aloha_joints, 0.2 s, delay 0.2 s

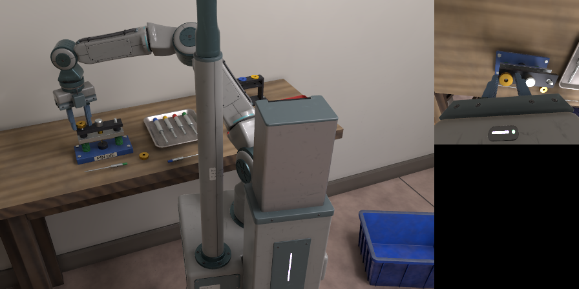R joints -21 51 67 76 -47 82 -119, 384 489 120, 1 -1 -100, 42 -91 1, 37. Torso joints 350. Base. Camera -820 242 808, 82 -12 -56, -15 -99 -1
[-0.373, 0.891, 1.170, 1.331, -0.816, 1.432, -2.075, 0.34, 0.350, 0.000, 0.000, 0.000]

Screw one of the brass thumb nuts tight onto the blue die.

[-0.367, 0.897, 1.183, 1.334, -0.826, 1.436, -2.160, 0.00, 0.350, 0.000, 0.000, 0.000]
